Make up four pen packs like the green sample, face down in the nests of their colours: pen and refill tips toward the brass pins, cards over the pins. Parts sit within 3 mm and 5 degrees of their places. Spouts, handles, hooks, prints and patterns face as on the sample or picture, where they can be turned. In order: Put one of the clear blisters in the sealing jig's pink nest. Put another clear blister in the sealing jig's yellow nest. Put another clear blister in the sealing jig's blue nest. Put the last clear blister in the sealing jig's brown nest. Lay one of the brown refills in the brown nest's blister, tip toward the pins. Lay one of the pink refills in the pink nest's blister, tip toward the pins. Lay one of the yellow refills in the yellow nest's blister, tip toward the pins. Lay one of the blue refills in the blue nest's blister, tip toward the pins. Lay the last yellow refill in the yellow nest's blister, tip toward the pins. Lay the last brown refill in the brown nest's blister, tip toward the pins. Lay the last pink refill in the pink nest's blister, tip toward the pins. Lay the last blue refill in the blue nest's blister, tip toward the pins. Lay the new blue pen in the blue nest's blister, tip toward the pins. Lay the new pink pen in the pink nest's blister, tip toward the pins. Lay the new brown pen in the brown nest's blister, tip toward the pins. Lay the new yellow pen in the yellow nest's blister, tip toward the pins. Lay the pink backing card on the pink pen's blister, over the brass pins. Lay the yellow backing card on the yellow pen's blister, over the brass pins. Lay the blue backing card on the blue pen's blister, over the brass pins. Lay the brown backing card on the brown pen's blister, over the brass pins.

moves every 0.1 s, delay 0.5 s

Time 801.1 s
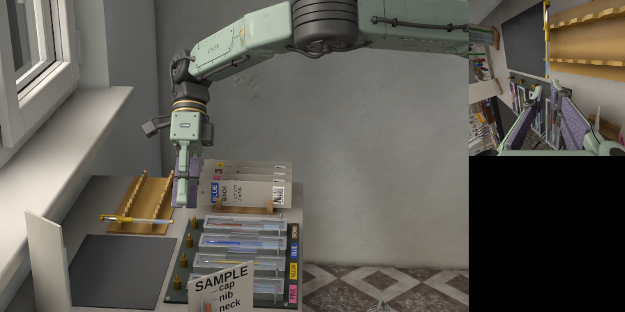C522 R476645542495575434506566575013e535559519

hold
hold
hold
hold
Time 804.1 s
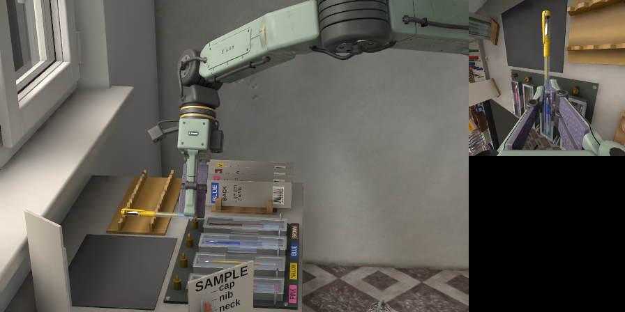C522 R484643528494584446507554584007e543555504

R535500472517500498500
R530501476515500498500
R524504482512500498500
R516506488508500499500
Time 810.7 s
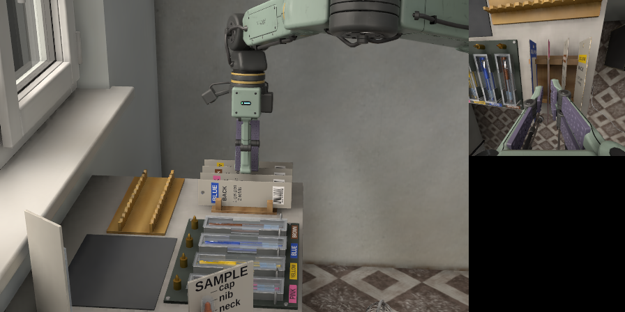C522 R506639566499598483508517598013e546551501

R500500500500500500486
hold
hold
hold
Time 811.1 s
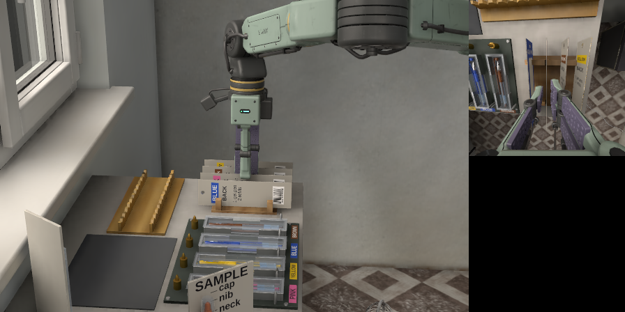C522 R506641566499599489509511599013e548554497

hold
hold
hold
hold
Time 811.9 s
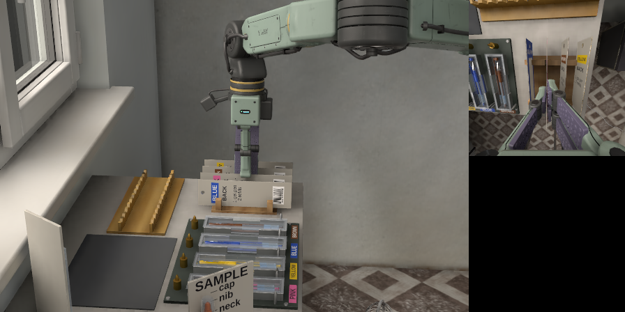C522 R506642566499599489509511599001e548554497

R500467500499500500500
R500474494497500500500
R499486484493500500500e502496500
R497499472487500500500e499507498
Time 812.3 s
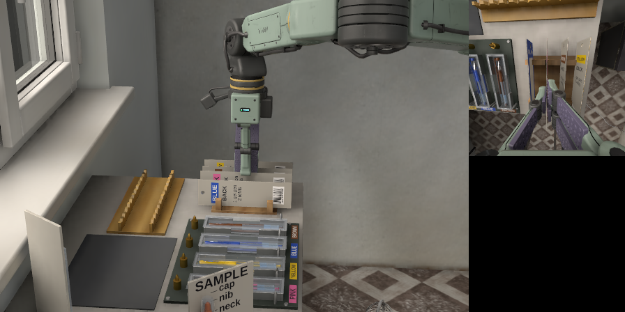C522 R506640566499599489509511599000e549553497

R496508463483500501500e498504501
R496511457481500502500
R497511456481500502500
R497511455480500501500
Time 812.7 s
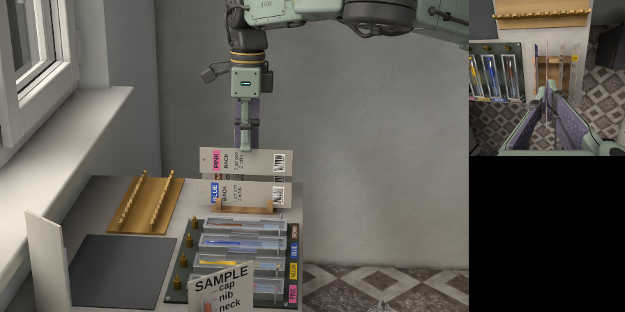C522 R506628566499599488509512599000e551546497

R496511456480500501500
R495511455480500502500
R496511454480500502500
R496510456481500502500
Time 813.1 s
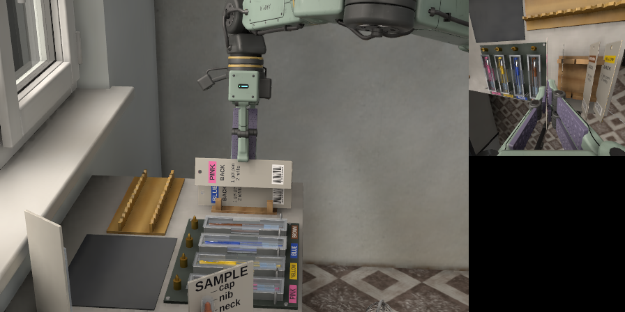C522 R505629552497594467508533594000e551546497

R496510455480500502500
R496511456481500502500
R497511457481500501500
R496510458481501501500
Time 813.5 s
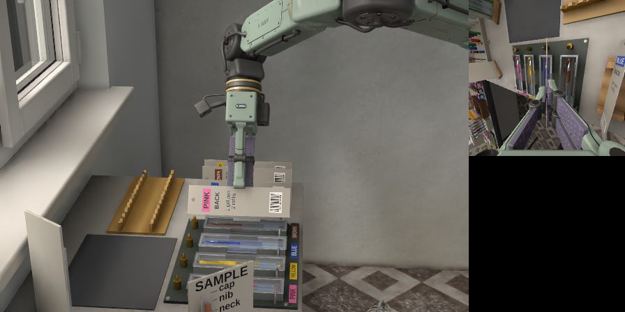C522 R503634533495581441507559581000e549544500

R497510463483501502500
R498511471487500502500
R499512481492500501500
R499513491496500500500
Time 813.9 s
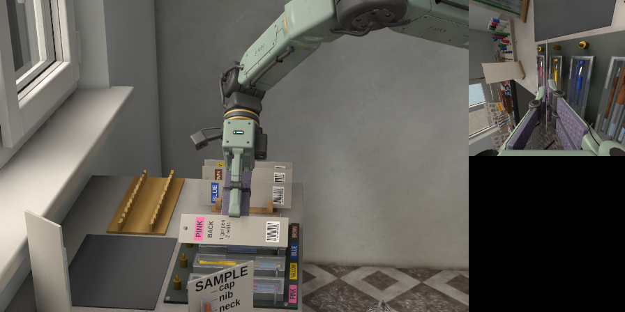C522 R501638514494561421505579561000e547546503

R499510498
R500506500
hold
hold
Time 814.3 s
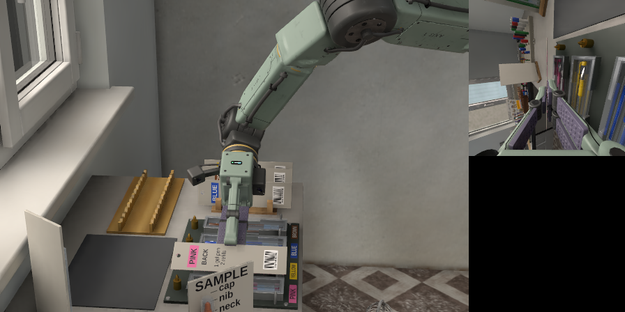C522 R500642498492541409503591541000e543552505

hold
hold
hold
hold
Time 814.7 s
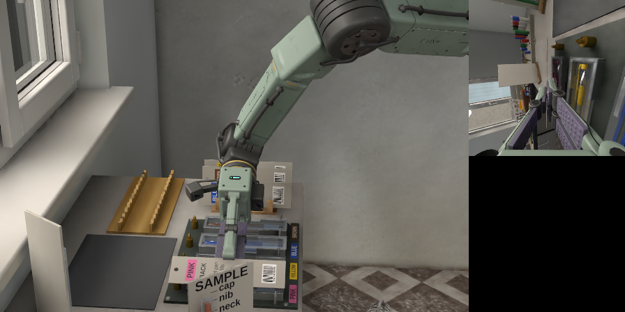C522 R499646496492537408503593537000e542556506

R499501499
R499503499
R500504499
R500504500
R500503500
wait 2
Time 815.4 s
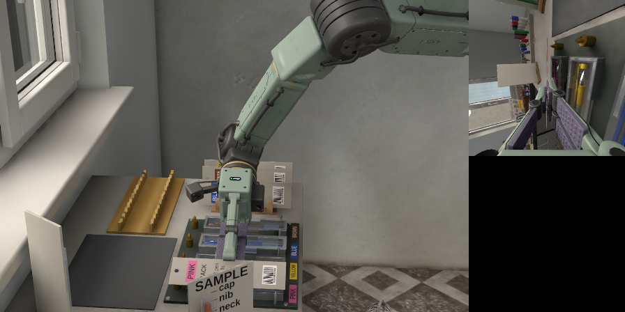C522 R499647496492537408503593537000e542556506

R500500500500500500509
hold
R500501500501500500500
R500501500505500500500
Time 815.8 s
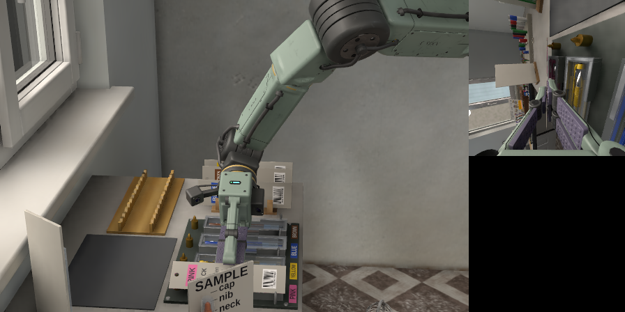C522 R499648495492537408503593537000e541557506

R500502499509500499500
R500502499513500499500e515491481
R500503499516500499500e521495473
R500503499517500499500e526500467
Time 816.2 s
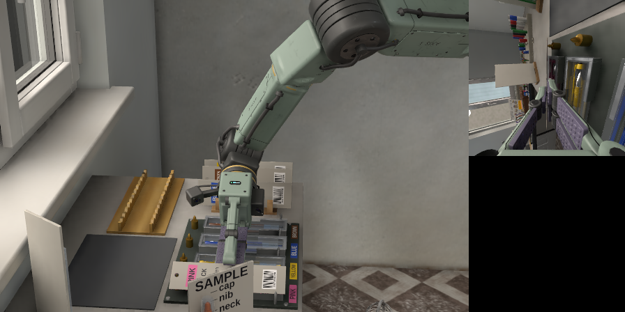C522 R499648495492538408503593537001e541557506

R500502499517500499500
R500501501516501499500
R500499503514501499500
R500498506509500499500
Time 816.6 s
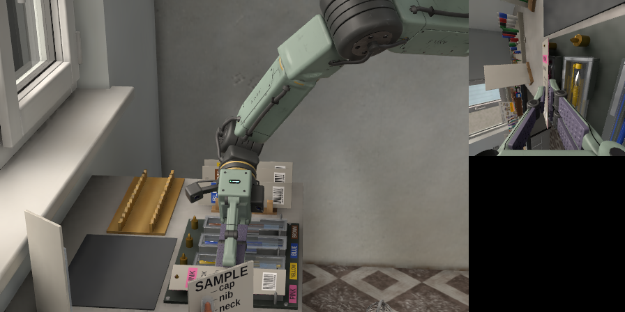C522 R499649495493550414504586550005e545555501

R500497507
hold
hold
hold
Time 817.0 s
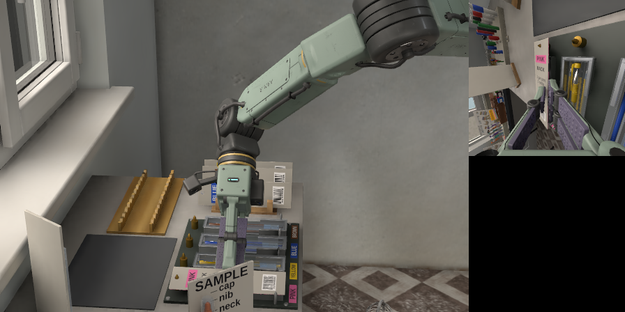C522 R499650495493569428506572569005e555554490

hold
hold
hold
hold
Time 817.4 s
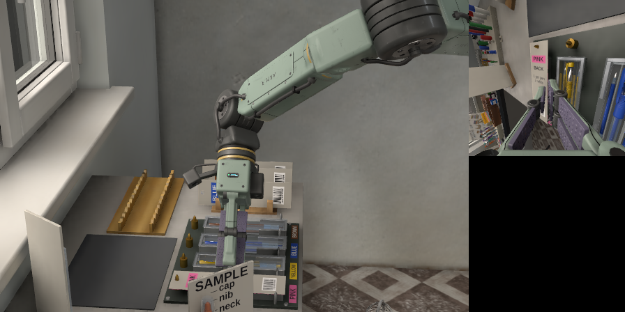C522 R499649498494573432506568573005e557552488

hold
hold
hold
hold
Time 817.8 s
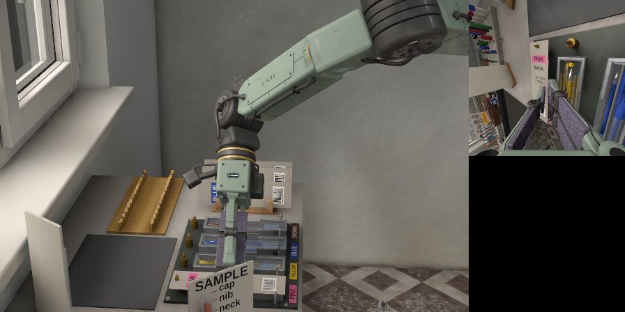C522 R499649497494573432506568573005e557552488

hold
hold
hold
R500494500500500500509
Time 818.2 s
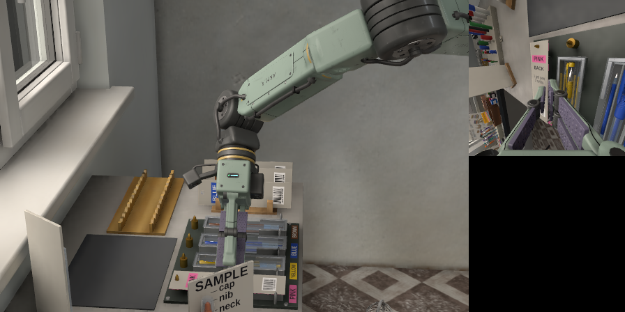C522 R499649497494573432506568573005e557552488

R500486501
R501475504e509497493
R501468509501500500500e512495491
R502472520503500500500e505493498
